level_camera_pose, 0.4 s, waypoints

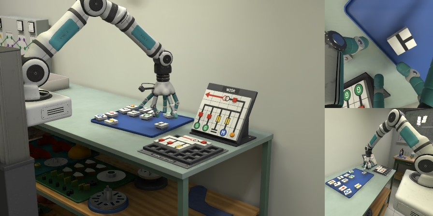R 0 619 2116, 1 100 0, 68 0 73, 61, tips 0 -38 147, 113 -36 129, 23 32 146, -23 31 146, -108 -35 134. Base. Camera 1574, 0 27 96, 100 1 0
R500655779501600500568500573061t500500500i500500500m500500500r500500500l500500500 B500500500

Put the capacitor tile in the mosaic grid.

R481655811500600500567500574061i499500500r500501500l496499496
